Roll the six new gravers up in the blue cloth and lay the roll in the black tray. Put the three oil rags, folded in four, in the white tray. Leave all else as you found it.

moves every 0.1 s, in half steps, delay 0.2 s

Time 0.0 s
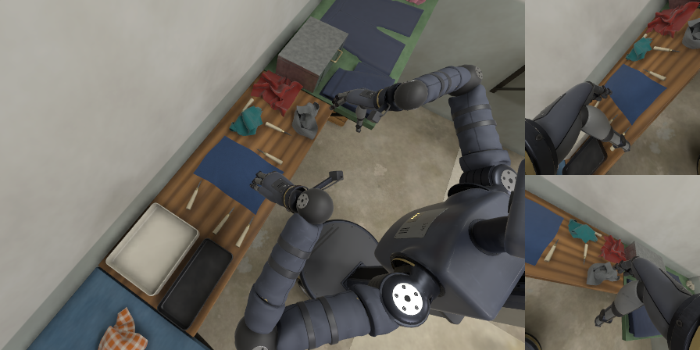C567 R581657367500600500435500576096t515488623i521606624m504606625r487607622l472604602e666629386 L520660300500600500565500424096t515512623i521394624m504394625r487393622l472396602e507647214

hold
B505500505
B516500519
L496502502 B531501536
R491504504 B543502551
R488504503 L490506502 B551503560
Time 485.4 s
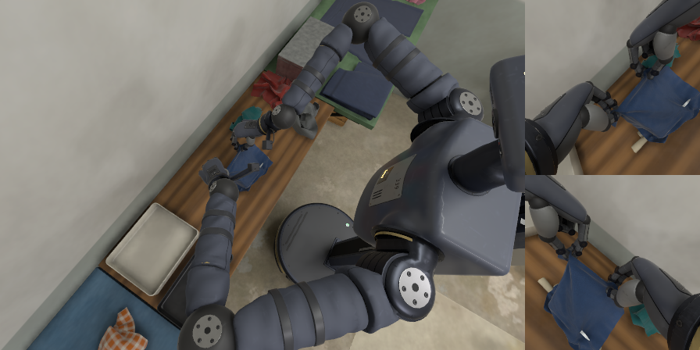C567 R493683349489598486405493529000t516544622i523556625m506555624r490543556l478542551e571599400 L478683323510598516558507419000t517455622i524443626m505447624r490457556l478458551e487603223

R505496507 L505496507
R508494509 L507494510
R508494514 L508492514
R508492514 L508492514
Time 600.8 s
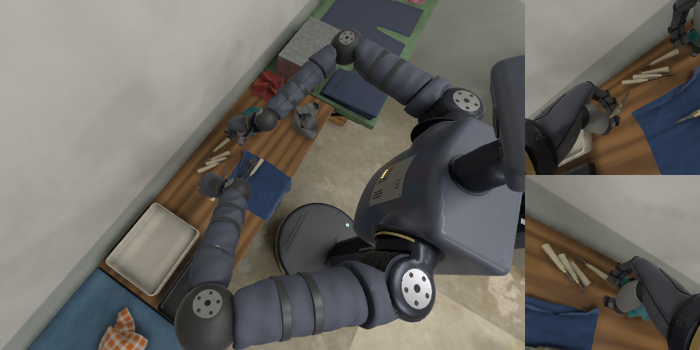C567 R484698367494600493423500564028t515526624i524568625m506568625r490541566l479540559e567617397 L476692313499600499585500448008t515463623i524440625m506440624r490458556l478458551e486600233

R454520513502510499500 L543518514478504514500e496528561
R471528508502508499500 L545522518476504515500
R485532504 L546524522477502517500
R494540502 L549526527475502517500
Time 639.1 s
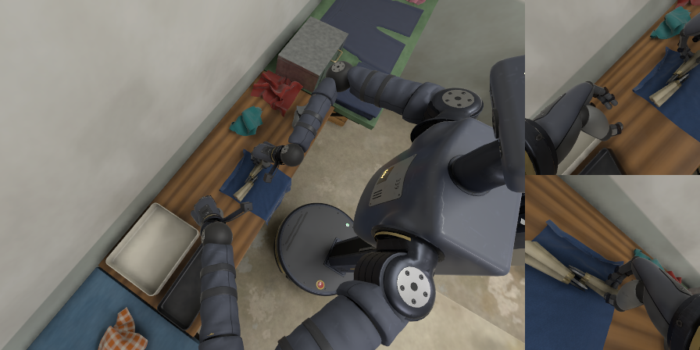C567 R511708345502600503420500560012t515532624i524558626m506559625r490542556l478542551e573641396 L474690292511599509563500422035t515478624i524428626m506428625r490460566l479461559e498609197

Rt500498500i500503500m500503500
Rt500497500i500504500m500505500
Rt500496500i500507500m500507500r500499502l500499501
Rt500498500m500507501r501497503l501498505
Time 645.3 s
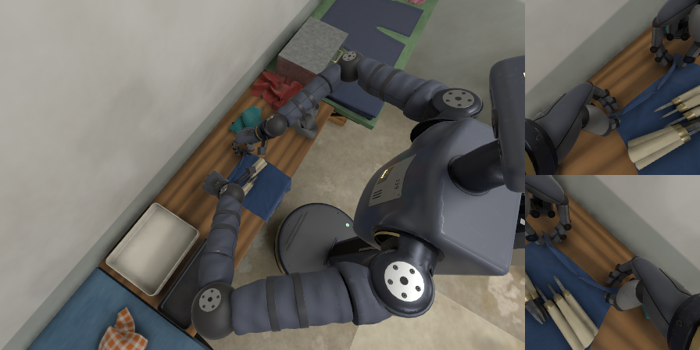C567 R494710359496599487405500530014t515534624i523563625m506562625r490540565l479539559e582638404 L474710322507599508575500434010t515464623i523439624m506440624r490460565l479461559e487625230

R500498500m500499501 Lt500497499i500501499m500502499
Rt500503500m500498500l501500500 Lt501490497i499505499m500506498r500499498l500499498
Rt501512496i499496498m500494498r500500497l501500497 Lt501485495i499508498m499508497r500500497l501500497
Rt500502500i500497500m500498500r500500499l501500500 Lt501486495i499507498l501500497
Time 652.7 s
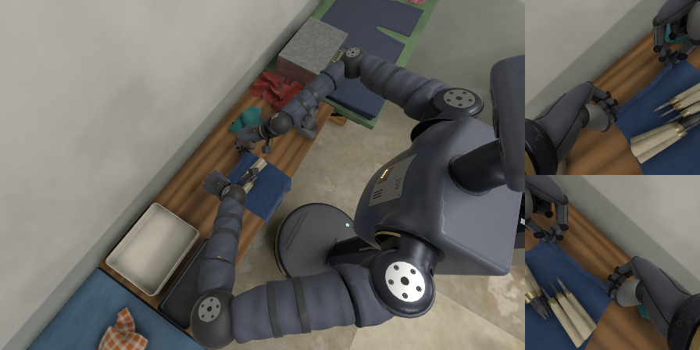C567 R496705358490599489404494527000t515544622i523556625m506552623r490543556l478541551e585636406 L476704320503599512573506432000t515455622i524445625m505448624r490457556l478458551e488624225

R523482488504494515500 L519484488511508511500e508502464
R526486489507494517500 L520484487512508512500
R528488488507494517500 L522488486514508512500
R527492486506492515500e525508509 L522492484514508512500
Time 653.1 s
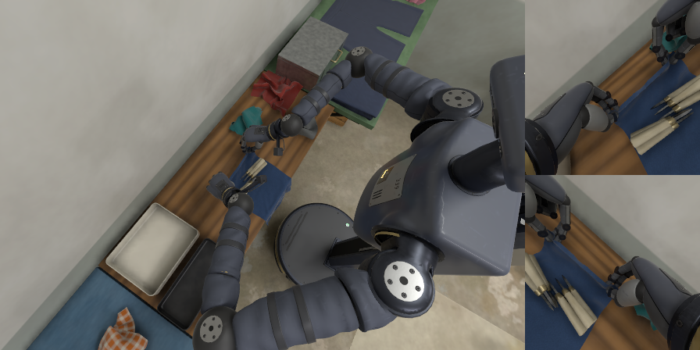C567 R501700356479597493405481523000t515544622i523556625m506552623r490543556l478541551e591638409 L480700318495598520568518428000t515455622i524445625m505448624r490457556l478458551e490625217

R528494488507492517500e527510508 L522494484512510512500
R529496487507492517500 L522494484512510512500
R529498487507492517500 L522496484514510513500
R528500488505492517500 L523500483514510513500
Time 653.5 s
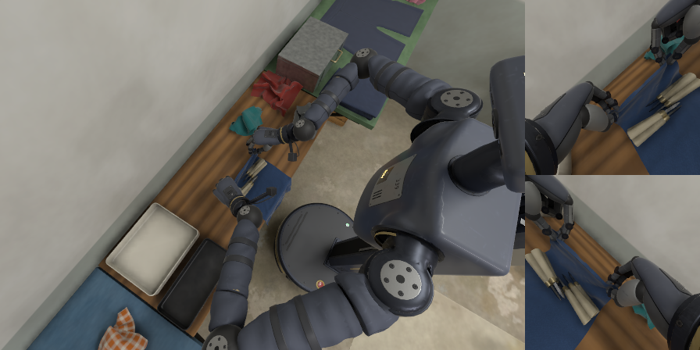C567 R507699353467594496407468516000t515544622i523556625m506552623r490543556l478541551e597641411 L484698315488595530560531426000t516455622i524444625m505448624r490457556l478458551e494629209

R528504488505494517500 L521504482514510513500
R528508488506494519500 L521506482514510513500
R528512488506494519500 L521510482514508513500
R528514488506494519500e531524496 L522512484514506513500
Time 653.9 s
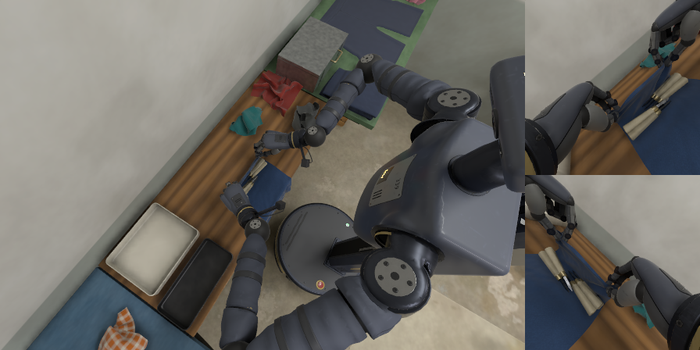C567 R512699350454589498411455509000t515545622i524556625m506552623r490543556l478541551e605647411 L489699312481589541550545426000t516455622i525444625m505448624r490457556l478458551e499634201

R528518488505496517500 L520516485514504513500
R525522487505496517500 L518520486512504512500e517520488
R521522489504498515500 L516522487511502511500
R517520493505498511500 L512518488510500509500
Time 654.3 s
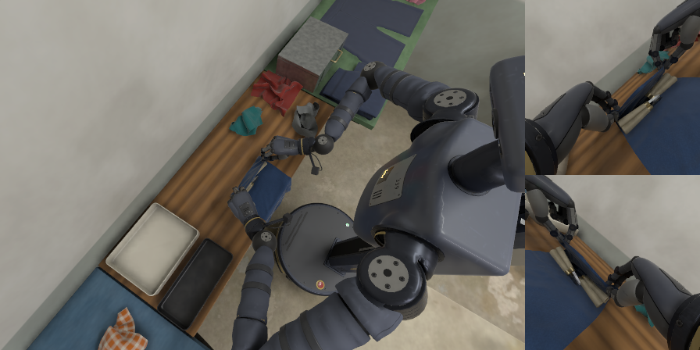C567 R518702347442582500418443504000t515545622i524556625m506553623r490543556l478541551e611653409 L494702309474582551542557429000t516455622i525444625m505448623r490457556l478458551e504639197

R509512496502500506500 L506510493
Rt502514494 L499504498
R501502502500500500500
Rm500494497 L497502499
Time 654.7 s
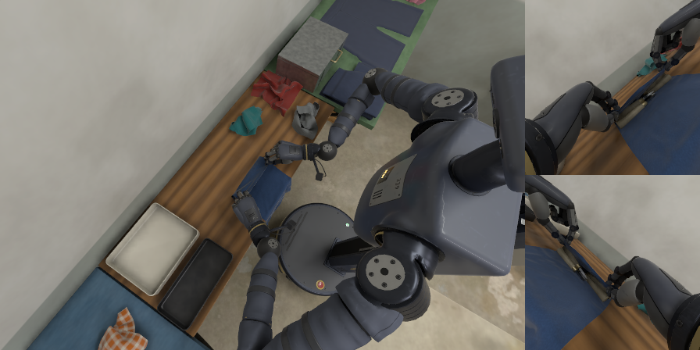C567 R520705346438579501421438503000t516545622i524556625m506553623r490543556l478541551e614656407 L496704308471579555539562432000t516455622i525444625m505448623r490457556l478458551e506642197

hold
R499500503
Ri498490496
R501504502 L499504498
R504508500 L501508497498500501500
R506512498502500499500 L503512497
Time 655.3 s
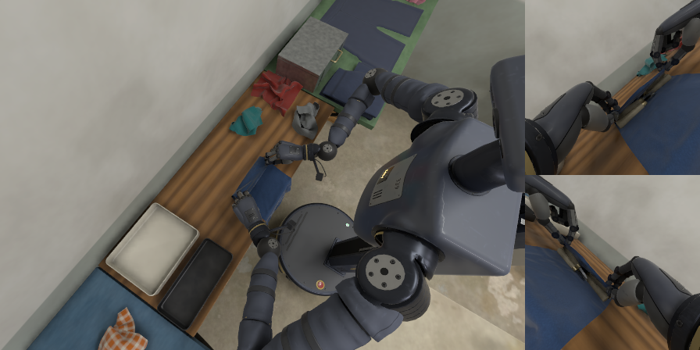C567 R520705346438578501422438502000t516545622i524556625m506553624r490543556l478541551e614656407 L496704308471579555539562432000t516455622i525444625m505448623r490457556l478458551e506642197

R507514495 L506514498499500503500
R507514497 L506514498
R506514498 L506512498
R504508498 L504508498
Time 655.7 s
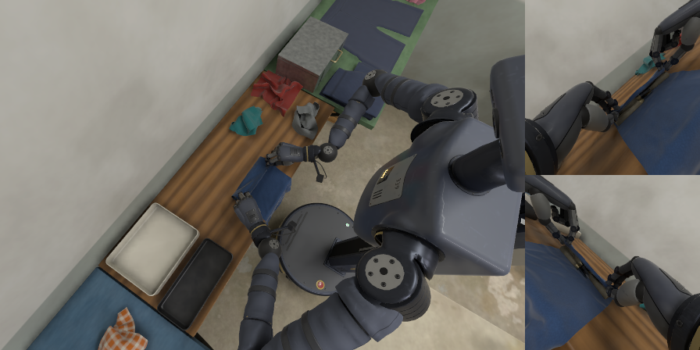C567 R521707345438579501421438502000t516545622i524556625m506553624r490543556l478541551e615658406 L497707308470579554538562431000t516455622i525444625m505448623r490457556l478458551e506644197

hold
hold
hold
hold
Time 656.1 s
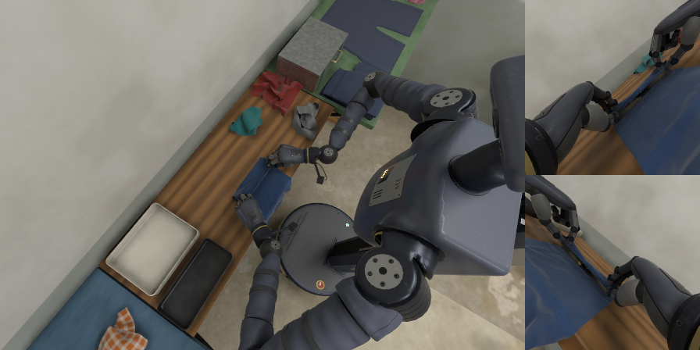C567 R522709344438579501421438502000t516545622i524556625m506553624r490543556l478541551e615658406 L498708308470579554538562431000t516455622i525444625m505448623r490457556l478458551e506644197

Rt501511495i498492497m500496497r500500501l500500501 Lt501490496i497508497m500504498r500501501l500500501
Rt500500499i499499499m500502500r500499502l501498502 Lt500501500i498501499m501497500r500500503l500500503
Rt499489502i500505500m500509501r501497506l501498505 L499500498t499511502i499495500m501491501r500502508l500501505
Rt499486502i500507500m500510502r500498505l501498507 Lt499515503i500493501m501489502r500502508l501502504
Rt499486503i500507501m500509502r500499504l500499506 Lt499515503i501493501m500490502r500502506l500501503
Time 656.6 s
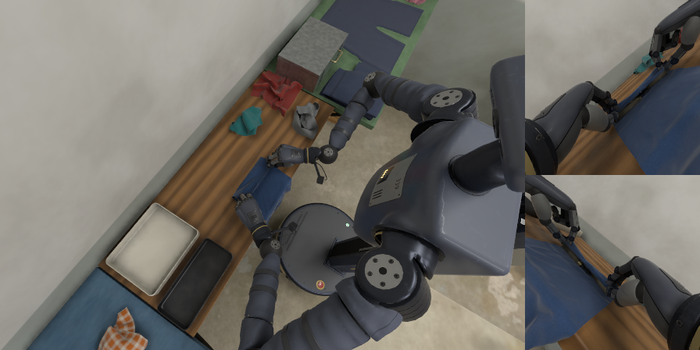C567 R522709345438579501421438502000t516544622i524557625m506554623r490542557l478540552e615658406 L498708308470579554538562431000t516455622i523443625m506447623r490457558l478458553e506644197

Rt500493501i500503501m500504501r500500502 Lt500507501i500496500m500496501r500501503
Rm500501500r500500502 Li500499500l500500502
Rr500500502
Rr500500502
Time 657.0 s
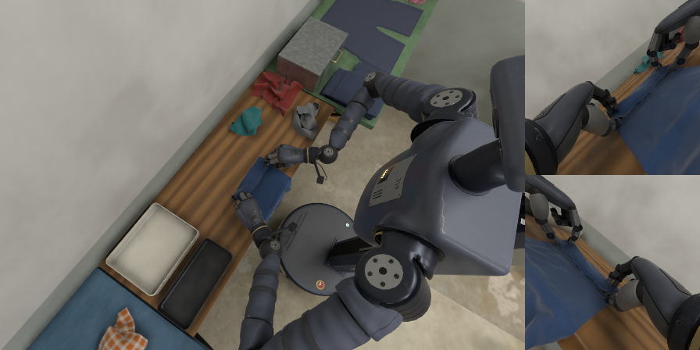C567 R522709345438579501421438502019t515530624i524563626m506564625r490540563l478539559e615658406 L498708307470579554538562431019t515470625i524436625m506436625r490460566l478460558e506644197

Rr500500502 Ll501500501
hold
Rr500500501
Ri500501499m500501500 Ll500501501
R508498499 L504496494m500499500
R523494499i500501500 L509492481
R532488499 L514488472
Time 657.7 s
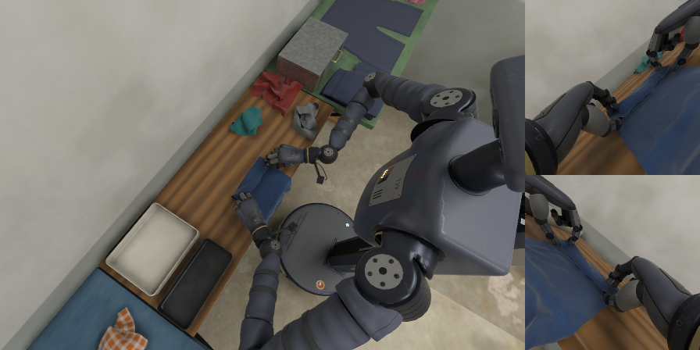C567 R523709345438579501421438502019t515530624i524564625m506564625r490540566l478539559e615658406 L498708307470579554538562431019t515470624i524436626m506436625r490460566l479461559e507644197

R532482499t500499500i500501500 L518482471
R532480499e520486511 L516480471500502500500t500501500i500499500
R533480501503498501500t500499500e521482513 L513480470
R536478502502494504500t500497500i500503500m500503500 L514480466503504501500t500504500i500496500m500497500
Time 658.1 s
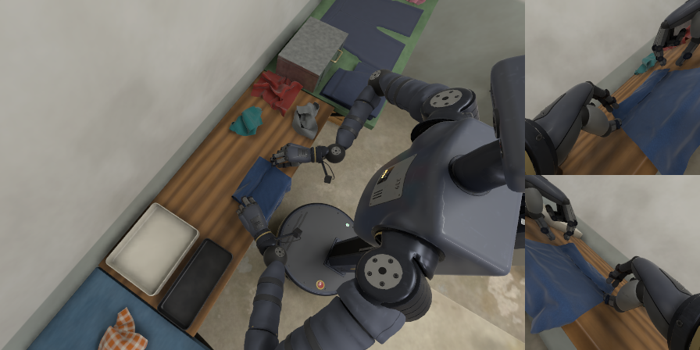C567 R530705344438579501421438502020t515529624i524565625m506564625r490540566l478539559e621656408 L501704301470579554538562431019t515470624i524436626m506436625r490460566l478461559e509640191

R541480504501490506500t500499500i500501500m500501500 L514480461506508504500t500501500i500499500m500499500
R544482507498486512500t500495500i500504500m500505500 L512482458511514506500t500505500i500495500m500495500
R543484510498482516500t500499500i500501500m500501500 L513486455515520504500t500501500i500499500m500499500
R541486511498480516500t500495500i500505500m500505500 L512488456515522504500t500505500i500495500m500495500
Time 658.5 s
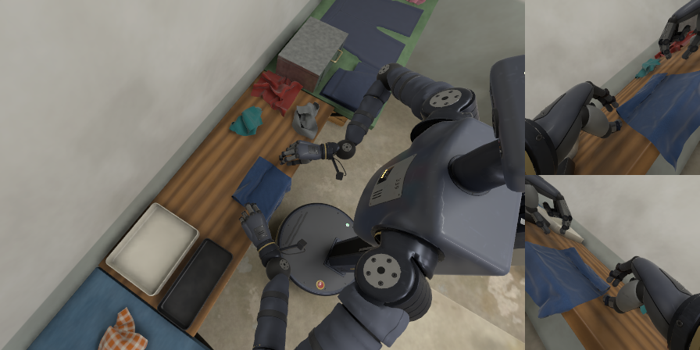C567 R540700346433574496426433495027t515526624i524568625m506568625r490540566l478539559e630651411 L505699291473574561530567432027t515474624i524432626m506432625r490460566l478461559e513633183

R539488509498478516500t500499500i500501500m500501500 L509490459516520506500t500501500i500499500m500499500
R534490507497480514500t500494500i500506500m500506500 L506492467515518504500t500506500i500494500m500494500
R525494507497486512500 L505494476512516502500
R512496503499490507500 L504496485507510501500
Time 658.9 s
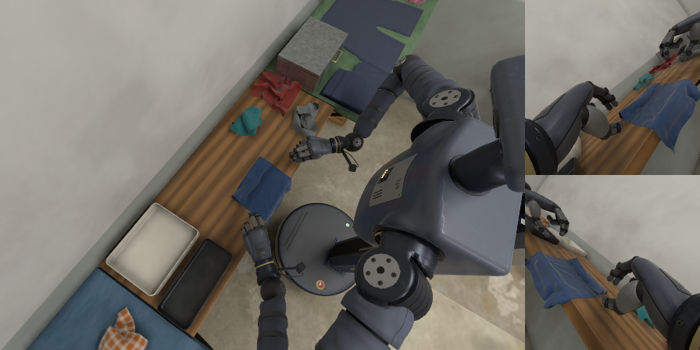C567 R547697347427567485435426486033t515523624i524571625m506571625r490540566l478539559e640644413 L507697284479567571519575436032t515477624i524429626m506429626r490460566l478461559e517627179

R504498500499496503500 L502498495503504501500
R500500500
hold
Li500501500
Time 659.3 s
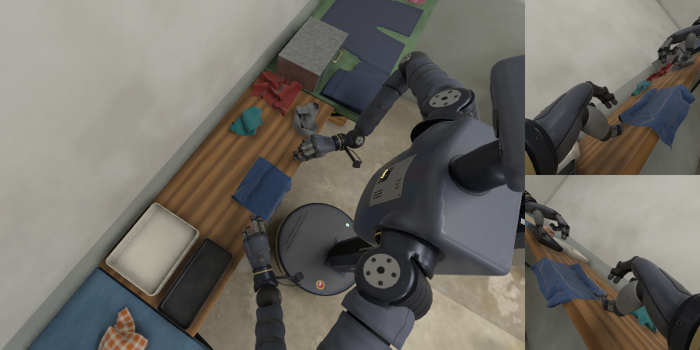C567 R549696347425564482438423484040t515520624i524575625m506574625r490540566l478539559e642642414 L508696282482564574515577438040t515480624i524425626m506426626r490460566l478461559e517626178

R503502497501498502500t500497500i500502500m500503500 L503502497503502501500t500503500i500498500m500497500
R507502491499496507500t500499500i500500501m500501500 L509502492507504501500t501500500i500501500m500501500
R512506486497496512500t500495500i500505500m500505500 L517506488512504502500t500505500i500495500m500495500
R514510481496494515500t500499500i500501500m499500500 L520510487514506503500t501500500i500499500m500499500
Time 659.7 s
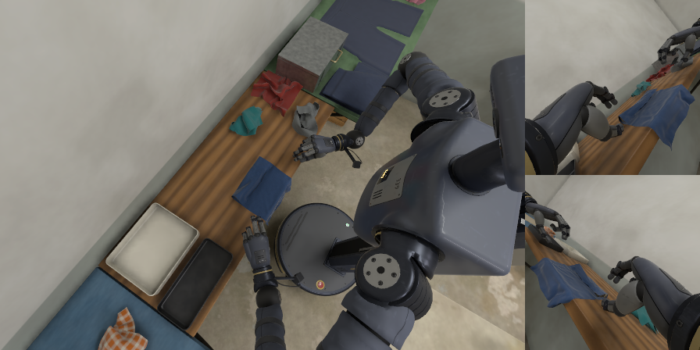C567 R549697346424562480440422484043t515518624i524576625m506576625r490540566l478539559e641643413 L508696281482562576514578439042t515482624i524425626m506424626r490460566l478461559e517626178

R515512478496492517500t500494500i500506500m500506500 L522512484517508504500t500507500i500493500m500493500
R514514477495492519500t500499500i500501500m500501500 L523514483521508504500t500500499i500499500m500499500
R514516477493492520500t501493500i500507500m500507500 L522518484521508504500t500508500i500493500m500493500
R512518477492492521500t501499500i500501500m500501500 L520520487521508504500t500501500i500499500m500499500
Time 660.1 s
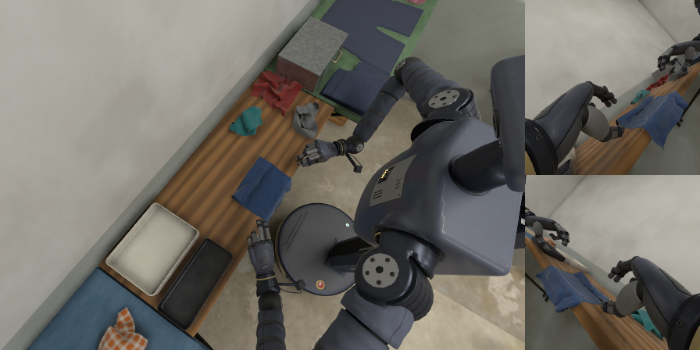C567 R552699342418551474452414484052t514514624i524580626m506580625r490540566l478539559e639648411 L513698278485551585509586450051t515486624i524420626m506420626r490460566l478461559e516631180

R508524479492492521500t500494500i500506500m500505500 L517522488522508501500t500507501i500494500m500495500
R506528482493492520500t500496500e464538483 L512526493522508501500t500504500e488548533
R503538486492492521500 L510538498523508503500
R499552487491492524500 L508552503526506504500
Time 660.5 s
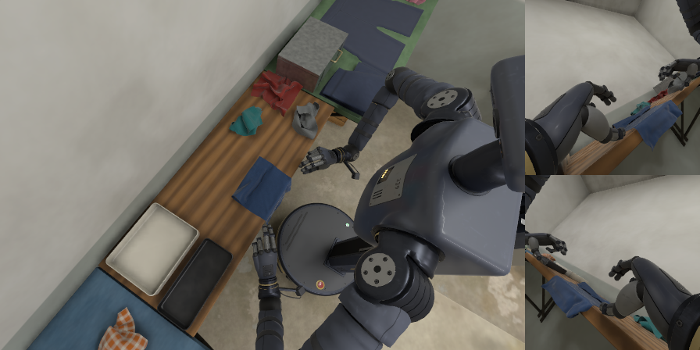C567 R554703337413535466467406487061t515509624i524585626m506585625r490540566l478539559e633656408 L518703276490535593504594465061t515491625i524415626m507415626r490460566l478461559e514641186

R498558486492494521500m500501500 L509558507524506501500m500499500
R494552485494496516500 L511554511517504499500
R482542484495498509500 L507544521509502501500e503550549
R468534486499500503500 L497534534e494534548
